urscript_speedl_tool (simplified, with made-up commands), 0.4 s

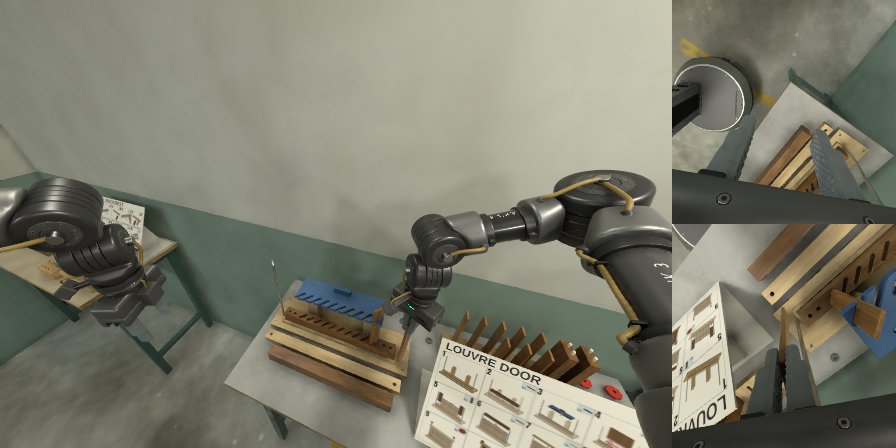R 190 550 331, 0 100 0, -63 0 78, 6. L -392 450 282, 0 100 0, -2 0 100, 52. Base. Camera 834, 0 56 83, 100 0 0

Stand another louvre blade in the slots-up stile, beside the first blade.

right: speedl(in_tool([0.117, 0.223, 0.055, 0.01, 0.02, 0.40]), a=5)
right: rq_move(255)
left: speedl(in_tool([0.000, 0.000, 0.000, 0.00, 0.00, 0.00]), a=5)
left: rq_move(135)
set_base([0.000, 0.000, 0.000])
